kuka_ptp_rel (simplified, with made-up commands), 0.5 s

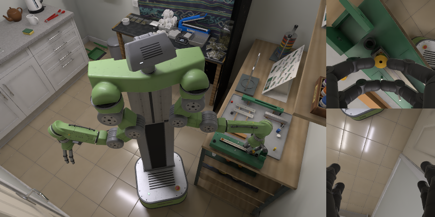R joints 101 -34 69 80 114 155 32, 21 -514 143, 0 0 -100, 95 -31 0, 126, tips 18 -74 147, 18 74 147, -18 74 147, -18 -74 147. L joints 75 -24 88 28 37 -111 60, 189 588 79, 1 0 -100, 16 -99 0, 16, tips 18 16 131, 18 -16 130, -18 -7 127, -18 7 127. Torso joints 787. Base. Camera 730 -35 1341, -61 8 -79, 17 98 -4

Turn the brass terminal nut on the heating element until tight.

L: PTP_REL {A1 -0.96, A2 -3.42, A3 5.71, A4 -4.42, A5 -1.42, A6 3.02, A7 35.81}
L: GRIP(25.6)
L: SET_thumb({thumb_x 0.0, thumb_y 8.3, thumb_z 0.8})
L: SET_index({index_x 0.0, index_y -8.5, index_z 1.1})
L: SET_middle({middle_x 0.0, middle_y -6.4, middle_z 0.5})
L: SET_ring({ring_x 0.0, ring_y 6.4, ring_z 0.5})
